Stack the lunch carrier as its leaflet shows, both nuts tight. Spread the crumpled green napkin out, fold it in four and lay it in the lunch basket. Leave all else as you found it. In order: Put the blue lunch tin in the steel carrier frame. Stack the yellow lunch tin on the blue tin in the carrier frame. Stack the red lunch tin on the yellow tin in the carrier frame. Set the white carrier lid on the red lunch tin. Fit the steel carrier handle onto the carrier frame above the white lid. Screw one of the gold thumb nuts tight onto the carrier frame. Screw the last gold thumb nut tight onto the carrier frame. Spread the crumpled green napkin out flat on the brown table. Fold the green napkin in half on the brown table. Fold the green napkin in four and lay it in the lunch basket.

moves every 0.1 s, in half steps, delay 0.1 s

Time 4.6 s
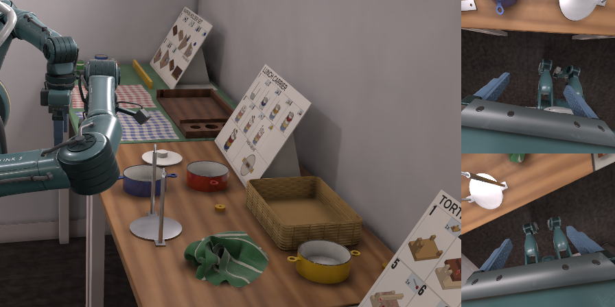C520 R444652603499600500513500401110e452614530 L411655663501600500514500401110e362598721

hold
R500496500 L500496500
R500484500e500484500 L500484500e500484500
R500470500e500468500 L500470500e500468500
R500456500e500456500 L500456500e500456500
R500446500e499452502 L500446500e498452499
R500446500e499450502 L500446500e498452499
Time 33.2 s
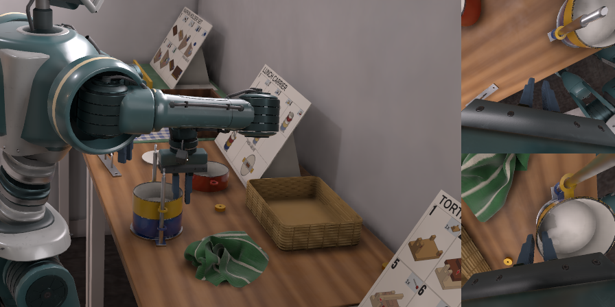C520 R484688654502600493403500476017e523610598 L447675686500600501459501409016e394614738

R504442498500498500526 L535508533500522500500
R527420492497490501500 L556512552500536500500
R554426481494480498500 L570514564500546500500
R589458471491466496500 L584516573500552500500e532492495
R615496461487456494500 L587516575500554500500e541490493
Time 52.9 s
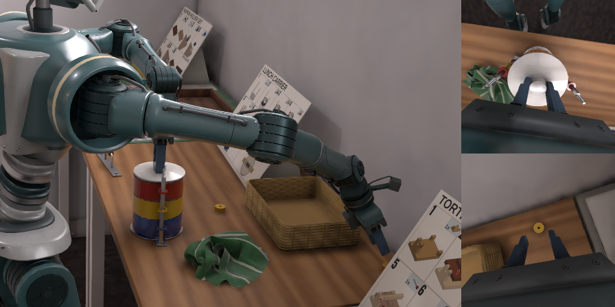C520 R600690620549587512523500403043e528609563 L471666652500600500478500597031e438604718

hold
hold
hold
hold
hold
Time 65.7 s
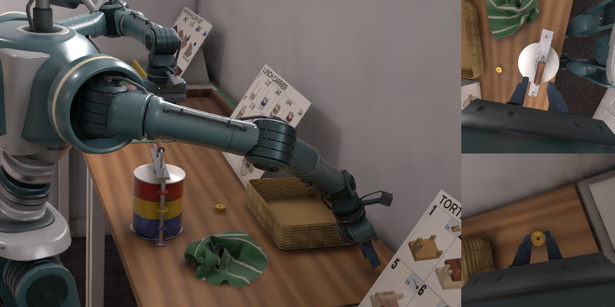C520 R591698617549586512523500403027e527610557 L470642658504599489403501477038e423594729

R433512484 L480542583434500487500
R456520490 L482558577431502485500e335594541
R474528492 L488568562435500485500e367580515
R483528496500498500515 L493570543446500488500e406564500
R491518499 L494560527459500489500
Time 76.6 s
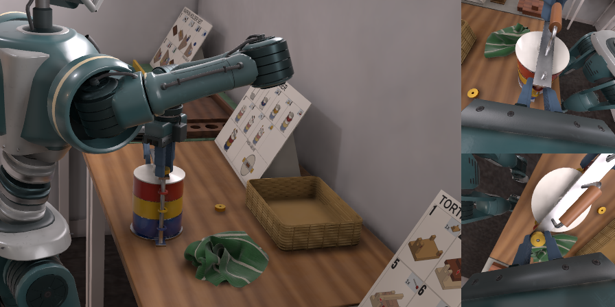C520 R475660632500600500546500589027e524578582 L467672670518565426403500477022e388627736

hold
R501504503500500500510
R501504503500500500507
hold
R500502500
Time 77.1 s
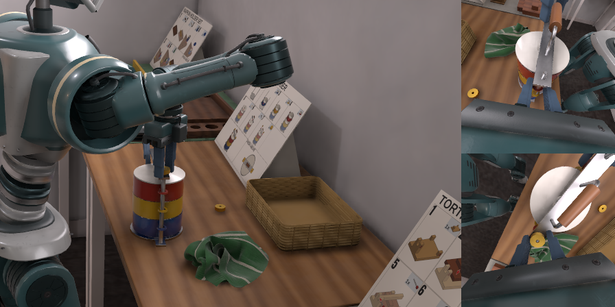C520 R475660632500600499546501589034e524579582 L468672670518565426403500477022e388627736

R500500500502492501500
R500500500500452500500
R499498502501406498500
R499498502501380498500
R500498500498378499500e503504499
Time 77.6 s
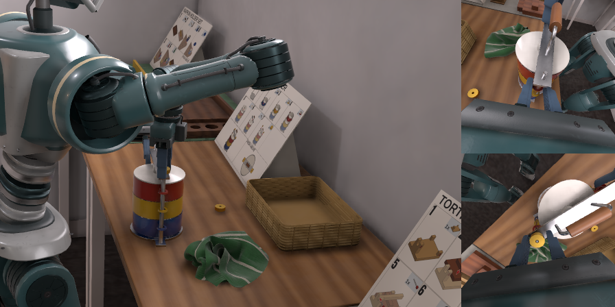C520 R474660633500600500493500600034e524580581 L468672670518565426403500477022e388627736

R499500497498376499500
R500500500500376500500
R500502500500376500500e501506498
R502500501501376498500
R500500500499376497500
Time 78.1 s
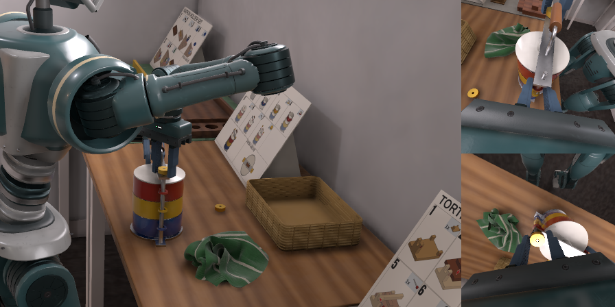C520 R475660632500600500408500538034e525582581 L468672670518565426403500477022e388627736

R500500500498376499500
R500500500498374499500e503506499
R500500500500374500500
R500500500500376500500e501502498
R500500500500376500500
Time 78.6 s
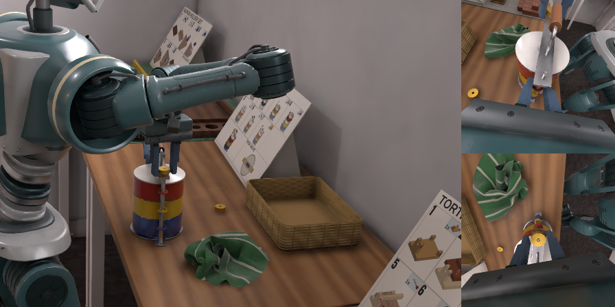C520 R474660632500600500425500434034e525584581 L468672670518565426403500477022e388627736

R500500500500376500500
R498500499498376499500e503506499
R500500500498376499500
R500500500498376499500
R500502500500376500500e501504498
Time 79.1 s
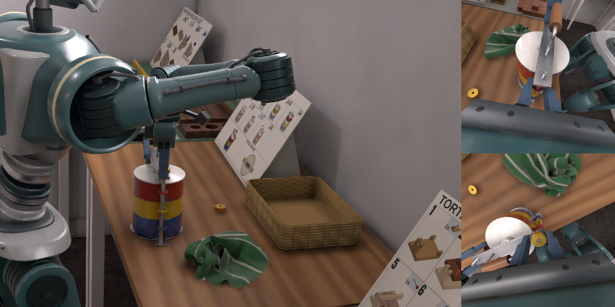C520 R474660632500600500525500403034e526586581 L468672670518565426403500477022e388627736

R500500500500376500500
R500500500500376500500
R500500500500376500500e501504498
R500500500501374498500
R500500500499376497500
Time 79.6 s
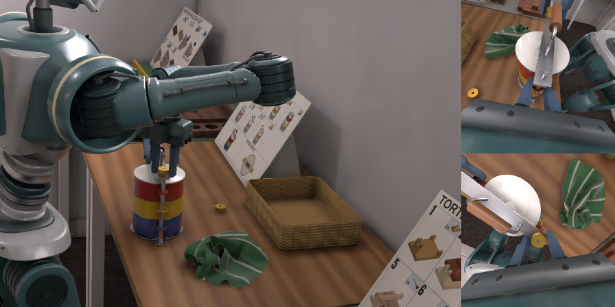C520 R474660633499600500598501479034e526587580 L468672670518565426403500477022e388627736

R500500500499376497500
R500500500498384499480e500498500
R500500500500424500500
R500500500500468500500
hold
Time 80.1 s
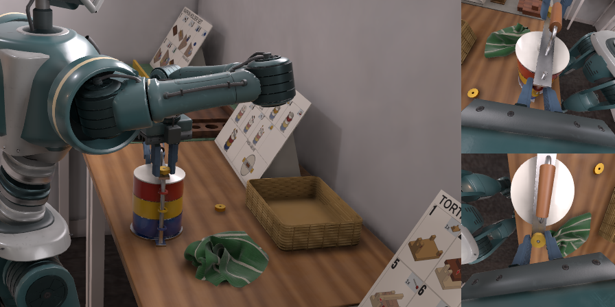C520 R474660632500600500584500554027e526587580 L468672670518565426403500477022e388627736

R502500501500508500500
R502500501500550500500
R502500501500596500500
R500500500500620500500e499492502
R500500500502622501500
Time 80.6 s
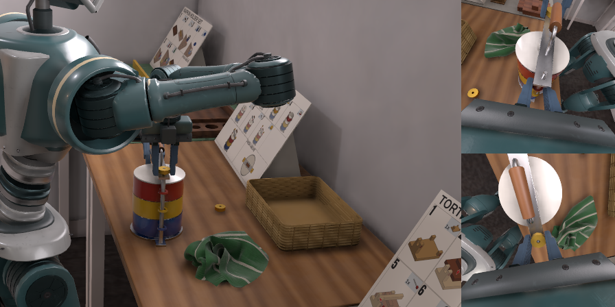C520 R475660632500600500600500502027e526587581 L468672670518565426403500477022e388627736

R500500500502624501500
R500500500502624501500
R497500501502626501500e499492502
R497500501502624501500
R497500501502624501500
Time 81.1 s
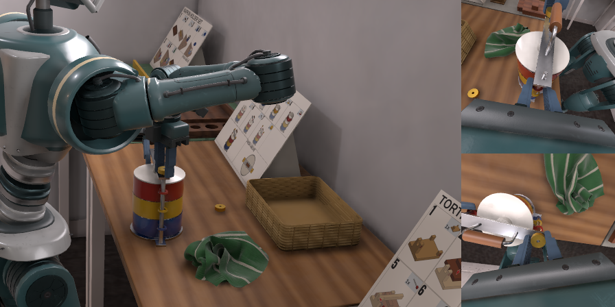C520 R475660632501600499546499411027e526585581 L468672670517565426403500477022e388627736

R499500502503624502500e499494497
R499500502503626502500
R498500503503626502500
R498500503502626501500e499496502
R498500503502626501500
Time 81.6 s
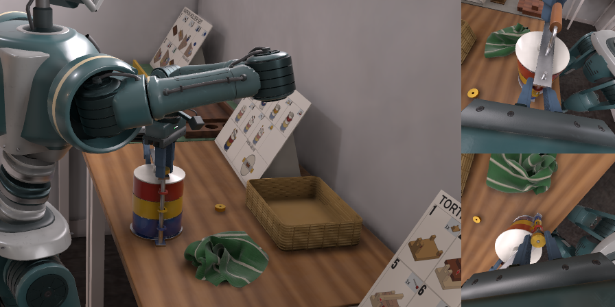C520 R475660632500600499441499419027e526584581 L468672670518565426403500477022e388626736

R499500504503624499500e497490501
R499500504503624499500
R499500504503626499500
R501500506503626499500e499492502
R501500506503624499500
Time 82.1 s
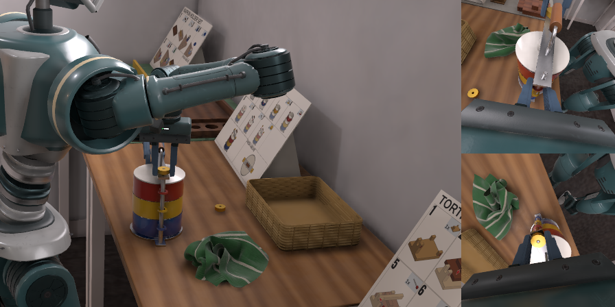C520 R474660632500600499401500516027e525583581 L468672670518565426403500477022e388627736

R501500506503626499500e496488502
R501500506503626499500
R501500506503624499500
R502500504503622499500e497490501
R502500504503624499500
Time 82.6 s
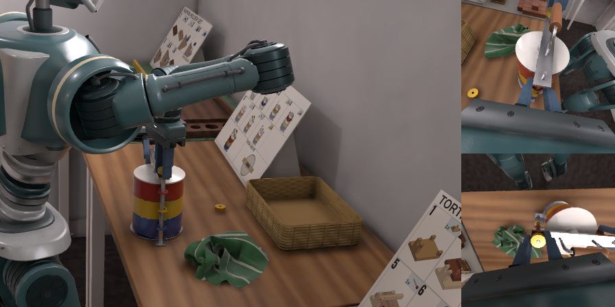C520 R474660632500600499470501595027e524581582 L468672670518565426403500477022e388627736

R502500504502626501500e496486499
R502500504502618501500
R503500502503576499500
hold
R502500501
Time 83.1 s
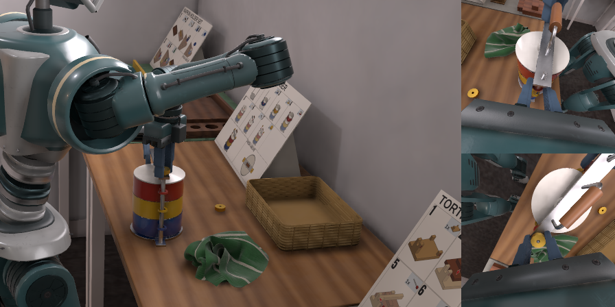C520 R474660632500600500546500589027e524579582 L467672670518565426403500477022e388627736

R502500501500500500500
hold
hold
R502500501501500498510
R502500501501500498507
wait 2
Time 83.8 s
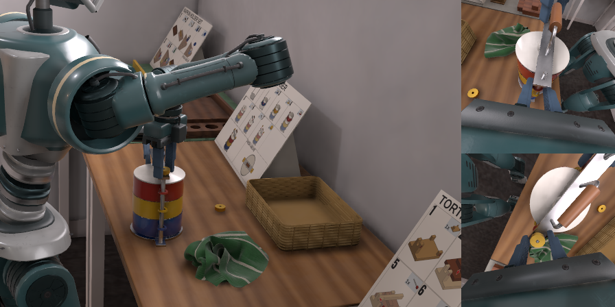C520 R475660632500600500546500589034e524579582 L468672670518565426403500477022e388627736

R500500500500492500500
R500498500500452500500
R500498500500406500500
R500500500498380499500e503506499
R500500500498376499500
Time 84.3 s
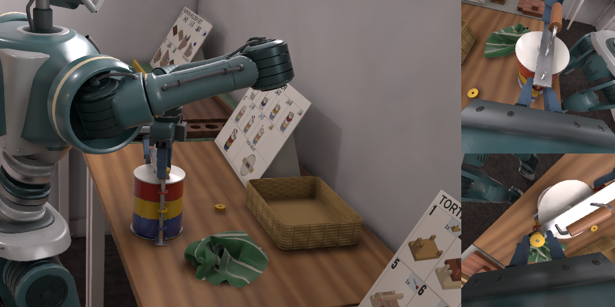C520 R475660632500600500492500600034e524580582 L468672670518565426403500477022e388627736

R500500500498376499500
R500500500500378500500e504510498
R500500500500376500500
R500500500500376500500
R500500500500376500500e501506498
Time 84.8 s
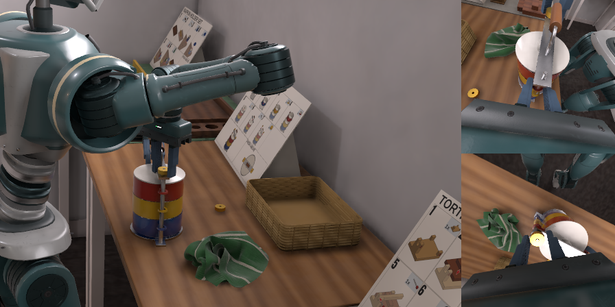C520 R474660632500600500408500538034e525583581 L468672670518565426403500477022e388626736

R500500500501376498500
R500500500501376498500
R500500500498374499500e502506501
R500500500498376499500
R500500500498376499500
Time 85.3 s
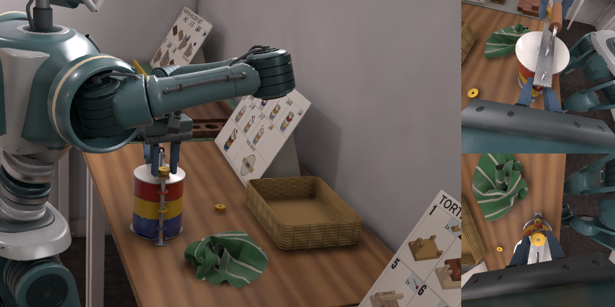C520 R474660633500600500424500435034e525584581 L468672670518565426403500477022e388627736

R501500498500374500500e499504497
R500500500500376500500
R500500500500376500500
R500500500498376499500e502506501
R500500500499376497500
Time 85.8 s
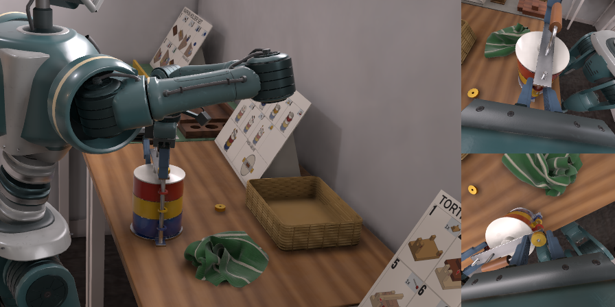C520 R475660632500600500525500403034e526586581 L468672670518565426403500477022e388627736

R500500500501376498500
R500500500500376500500e501506498
R500500500498376499500
R500500500498376499500e499498502
R500500500498376499500
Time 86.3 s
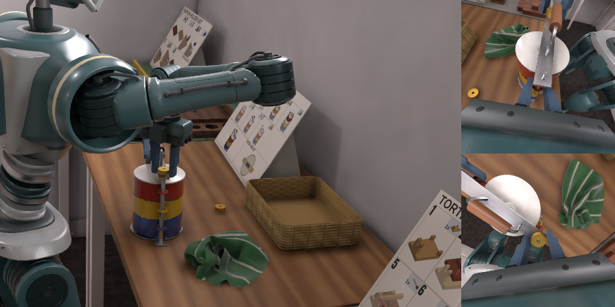C520 R474660632500600500598500479034e526587581 L468672670518565426403500477022e388627736

R500500500500374500500
R500500500500384500480
R500500500500426500500e500500500
R500500500
hold
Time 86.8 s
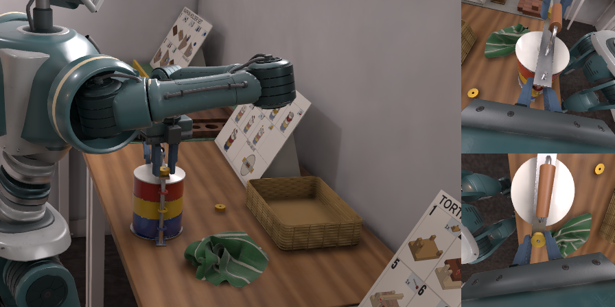C520 R474660632499600500584501554026e526588580 L468672670518565426403500477022e388627736

R500500500501508498500
R500500500500550500500
R500500500500594500500
R500500500500620500500e499494502
R500500500500624500500
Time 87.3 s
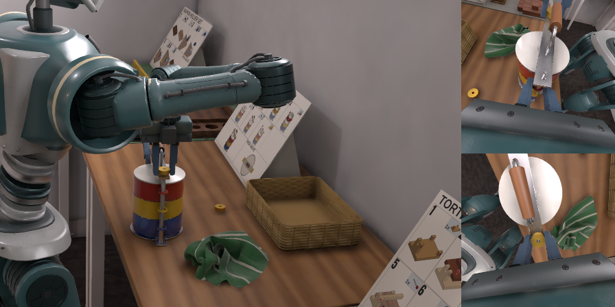C520 R475660632500600500600500502026e526587581 L468672670518565426403500477022e388627736

R500500500502624501500
R500500500502624501500e498490499
R498500499502624501500
R497500501502626501500
R497500501502624501500
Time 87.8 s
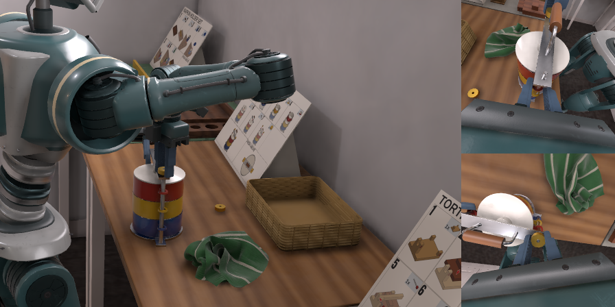C520 R475660632501600499547499412025e526586581 L468672670518565426403500477022e388627736

R497500501503626502500e498494499
R498500503503624502500
R498500503503624502500
R498500503503624502500e498496499
R498500503503626499500
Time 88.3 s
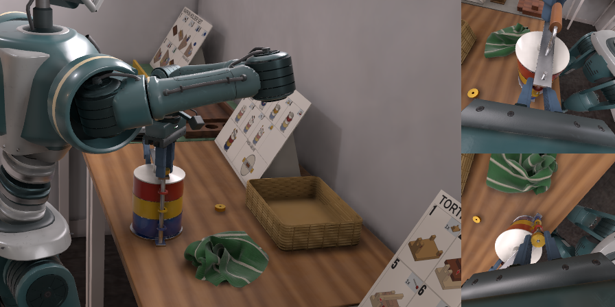C520 R475660632500600499441499419025e526584581 L468672670518565426403500477022e388627736

R498500503503624499500
R499500504503624499500e497492501
R499500504503624499500
R499500504503626499500
R501500506503624499500e499494502
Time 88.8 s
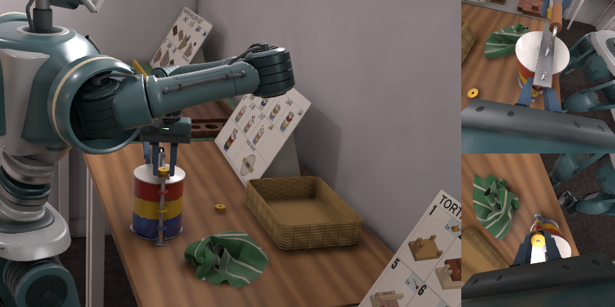C520 R474660632500600499401500516025e525583581 L468672670518565426403500477022e388627736

R501500506503624499500
R501500506503626499500e497488501
R501500506503624499500
R502500504503624499500
R502500504503624499500e497490501
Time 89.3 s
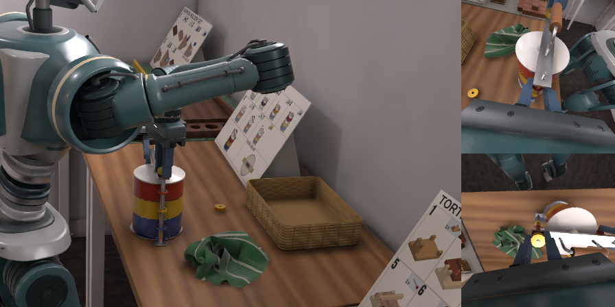C520 R474660632499600499470501596025e524581582 L468672670518565426403500477022e388627736

R502500504503624499500
R502500504503618499500
R503500502503578499500
hold
hold
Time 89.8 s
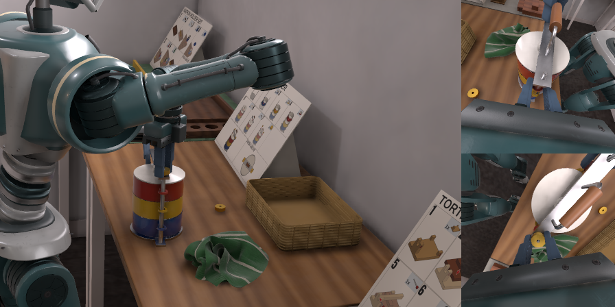C520 R474660632499600499546501589025e524580582 L467672670518565426403500477022e388627736

hold
R502500501501500498510
R502500501501500498509
R502500501
hold
R500500500500472500500e498494499
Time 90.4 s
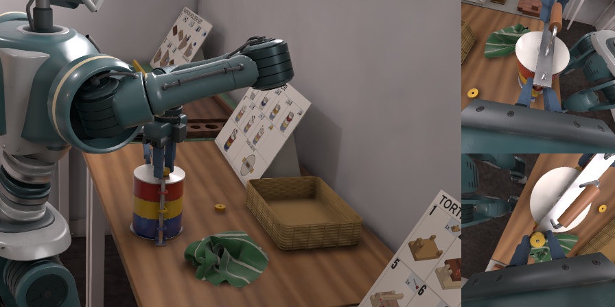C520 R474660632500600500546500589034e524580582 L468672670518565426403500477022e388627736

R500500500500426500500
R500498500500390500500
R500498500500378500500
R500500500498376499500e504508501
R500502500499376497500
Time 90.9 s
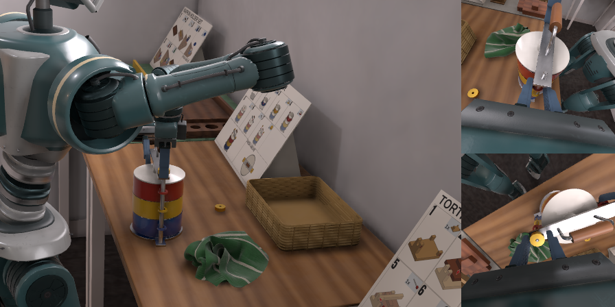C520 R474660632499600500471500596034e525581581 L468672670518565426403500477022e388627736

R500500500501376498500e501502498
R500500500500376500500
R500500500500376500500
R500500500498376499500
R500500500498376499500e502506501
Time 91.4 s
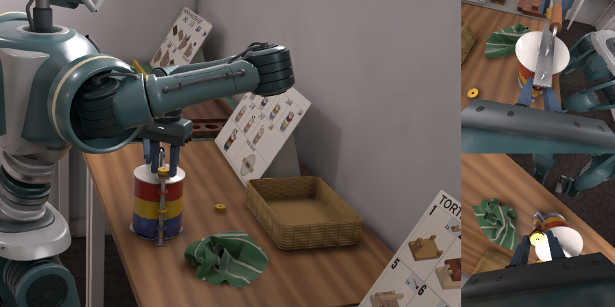C520 R474660632500600500401500516034e525583581 L468672670518565426403500477022e388627736

R500500500500378500500
R500500500500378500500e501504498
R500500500500376500500
R500500500499374497500
R500500500500376500500e501504498
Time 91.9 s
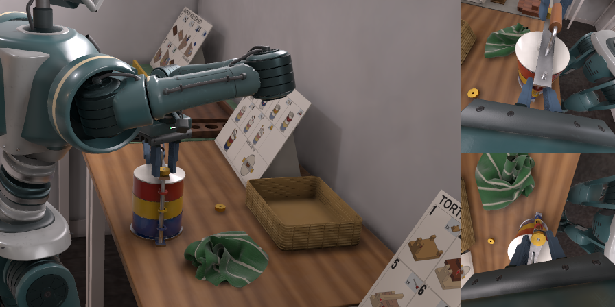C520 R474660632500600500441500419034e526585581 L468672670518565426403500477022e388627736

R500500500500376500500
R502500501500376500500
R500500500499376497500e502506501
R500500500499376497500
R500500500498374499500e500500500
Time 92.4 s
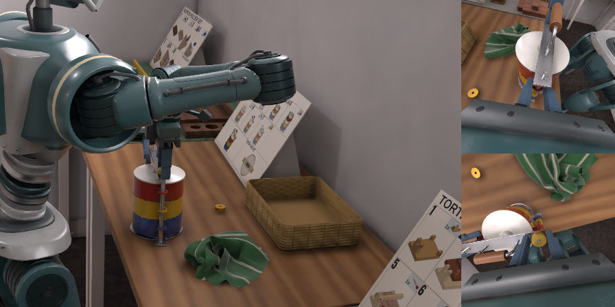C520 R474660632500600500545500411034e526586581 L468672670518565426403500477022e388626736

R500500500498376499500
R500500500500376500500
R500500500500376500500e501504498
R501500498498376499500
R500500500499374497500
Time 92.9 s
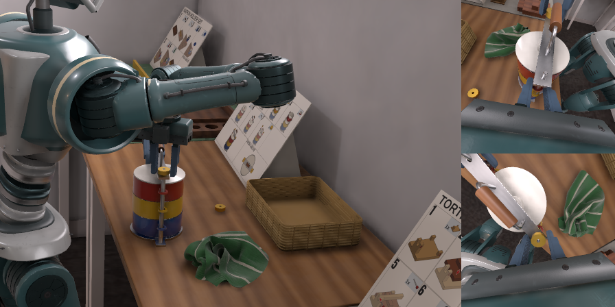C520 R475660632500600500600500501034e526587580 L468672670518565426403500477022e388627736

R500500500500402500480
R500500500500450500500
hold
hold
R500500500500528500500e499494502
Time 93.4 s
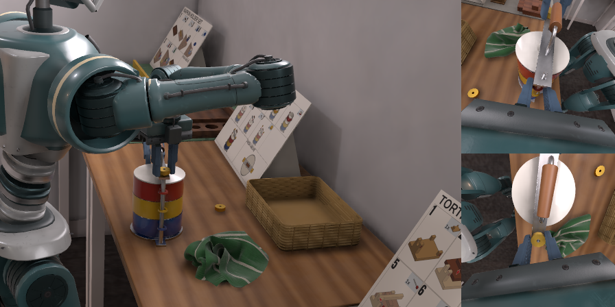C520 R474660632500600500584500554027e526588580 L468672670518565426403500477022e388627736

R500500500500574500500
R500500500500610500500e499492502
R500500500500624500500
R500500500502624501500
R500500500502624501500e498492499
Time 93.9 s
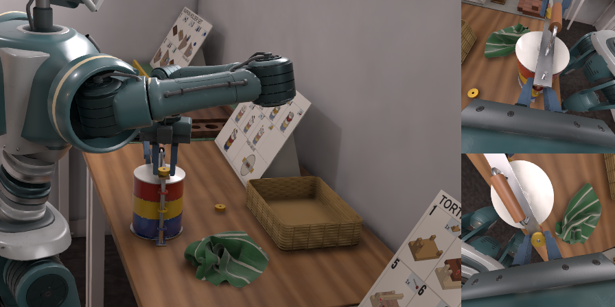C520 R475660632500600500598500479027e526587581 L468672670518565426403500477022e388626736

R499500502502622501500
R497500501501624503500
R497500501501626503500e497494501
R497500501502626501500
R499500502502626501500
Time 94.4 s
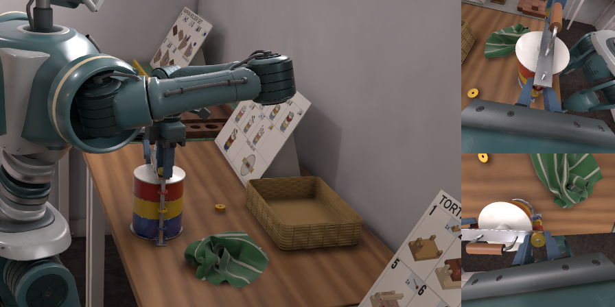C520 R475660632500600500525500403027e526585581 L468672670518565426403500477022e388627736

R498500503502624501500
R499500502502624501500e499494502
R498500503502624501500
R499500504502624501500e497488501
R499500504502626501500
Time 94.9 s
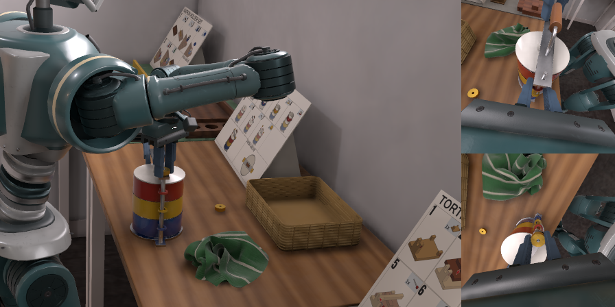C520 R475660632500600499425499433025e525584581 L468672670518565426403500477022e388627736

R499500504503626499500
R499500504503624499500
R499500504503624499500e500492500
R499500504503624499500
R501500503503624499500
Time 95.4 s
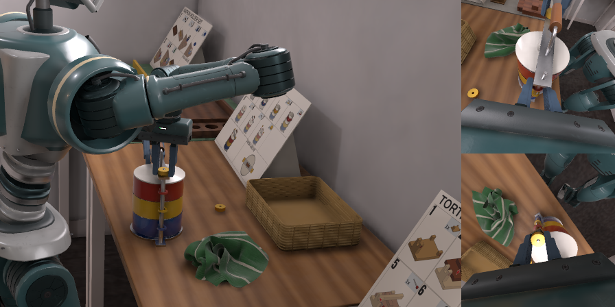C520 R474660632500600499407500537025e525582582 L468672670518565426403500477022e388627736

R501500503503626499500e498490499
R501500503503624499500
R501500503503624499500
R501500503502626501500e497492501
R501500503502624501500
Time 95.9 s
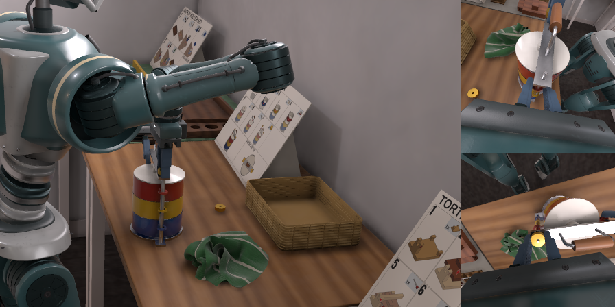C520 R474660632500600499492501600025e524581582 L468672670518565426403500477022e388627736

R501500503503598499500
R501500503503552499500
hold
hold
hold
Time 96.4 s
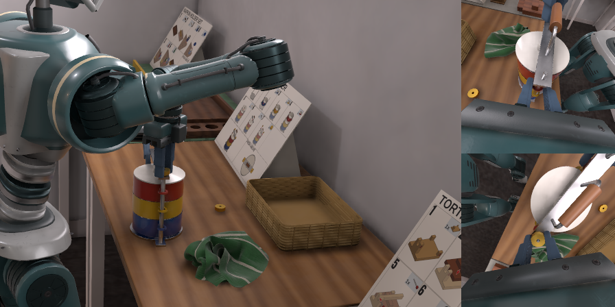C520 R474660632500600499546501589025e524580582 L468672670518565426403500477022e388626736

R501500503503500499510
R501500503503500499509
hold
R500500500500498500500
R500500500500472500500
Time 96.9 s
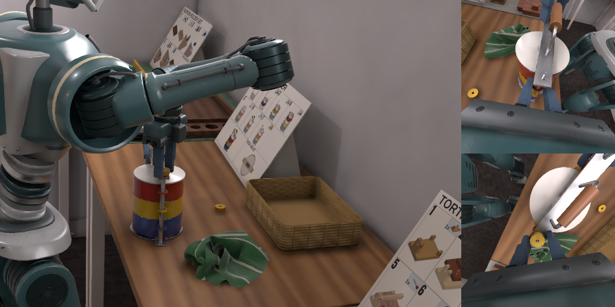C520 R474660632500600500546500589034e524580582 L468672670518565426403500477022e388627736

R500498500500426500500e499500497
R501498498500392500500
R501500498498378499500
R500500500498374499500e502506501
R499500502500374500500
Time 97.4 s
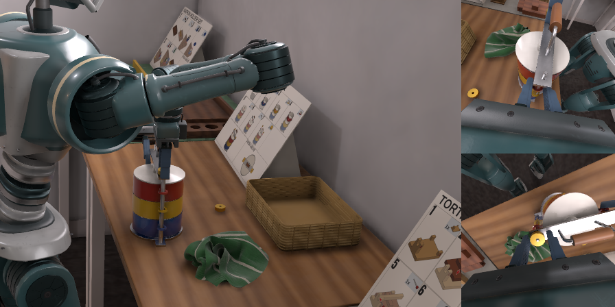C520 R475660632500600500461500592034e525581581 L468672670518565426403500477022e388627736

R500500500501374498500
R500500500501376498500
R500500500498374499500e502504501
R500500500498376499500
R500500500500376500500
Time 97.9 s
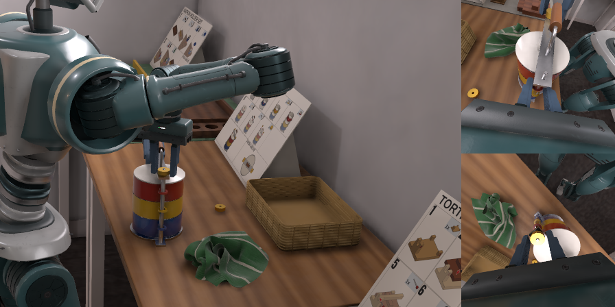C520 R474660632500600500400500506034e525583581 L468672670518565426403500477022e388627736

R500500500500376500500e502504497
R500500500500376500500
R500500500498376499500
R500500500499376497500e503506499
R500500500500374500500
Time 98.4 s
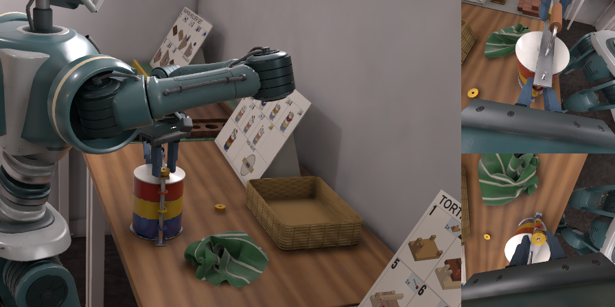C520 R474660632500600500450500413034e526585581 L468672670518565426403500477022e388627736

R500500500500376500500e501502498
R501500498498376499500
R500500500499376497500
R500502500500378500500
R500500500500376500500e499502497
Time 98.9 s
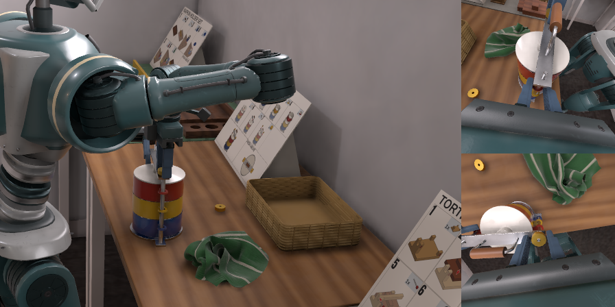C520 R474660632500600500555500417034e526587581 L468672670518565426403500477022e388626736

R500500500498376499500
R500500500498374499500
R500500500498376499500
R500500500500374500500e501502498
R500500500500376500500
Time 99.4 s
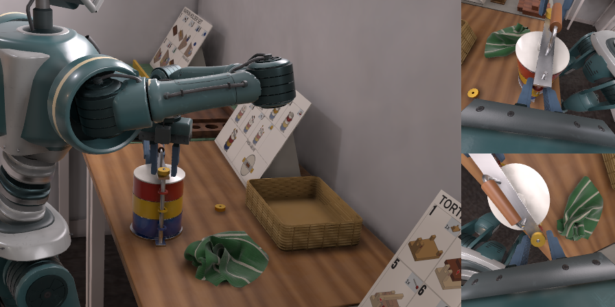C520 R474660632500600500599500512034e526588581 L468672670518565426403500477022e388627736

R500500500500402500480
R500500500501450498500
hold
hold
R502500501500526500500
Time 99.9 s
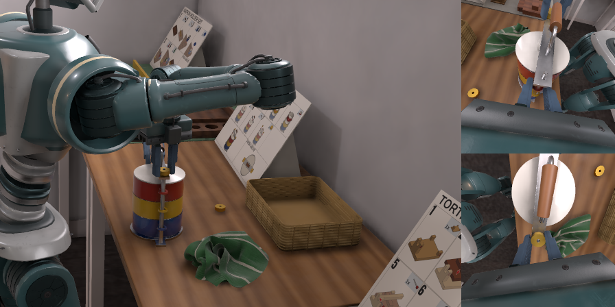C520 R474660632500600500584500554027e526588580 L468672670518565426403500477022e388627736

R502500501500570500500e499492502
R500500500500604500500
R500500500500616500500
R500500500502616501500e498492499
R500500500502616501500
